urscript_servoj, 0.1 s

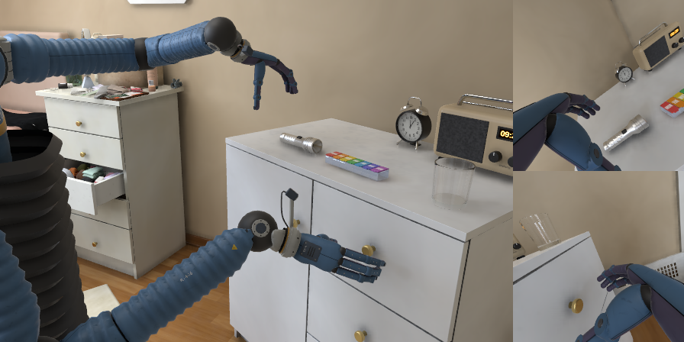R joints 21 14 -9 105 -22 -55 112, 849 -299 75, 85 31 -42, 34 -94 0, 116, tips 15 -25 139, 24 111 141, 6 105 142, -10 106 138. L joints 94 40 -77 113 39 -91 90, 797 124 355, 28 -8 -96, -91 -35 -24, 116, tips 15 27 139, 23 -111 142, 6 -111 143, -11 -112 138. Torso joints 239. Camera 384 -1106 593, 26 90 -33, 96 -28 0
servoj([0.3637, 0.2487, -0.1620, 1.8357, -0.3832, -0.9559, 1.9532]) # right
rq_move(0) # right
set_thumb([0.015, -0.025, 0.139]) # right
set_index([0.024, 0.111, 0.141]) # right
set_middle([0.006, 0.105, 0.142]) # right
set_ring([-0.010, 0.106, 0.138]) # right
servoj([1.6415, 0.7057, -1.3520, 1.9691, 0.6870, -1.5845, 1.5725]) # left
rq_move(0) # left
set_thumb([0.015, 0.027, 0.139]) # left
set_index([0.023, -0.111, 0.142]) # left
set_middle([0.006, -0.111, 0.143]) # left
set_ring([-0.011, -0.112, 0.138]) # left
set_torso([0.239])

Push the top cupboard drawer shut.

servoj([0.2973, 0.2894, -0.1378, 1.9504, -0.3407, -0.9978, 1.9352]) # right
set_thumb([0.015, -0.028, 0.139]) # right
set_index([0.023, 0.111, 0.142]) # right
set_middle([0.006, 0.111, 0.142]) # right
set_ring([-0.010, 0.111, 0.138]) # right
set_thumb([0.015, 0.026, 0.139]) # left
set_middle([0.006, -0.110, 0.143]) # left
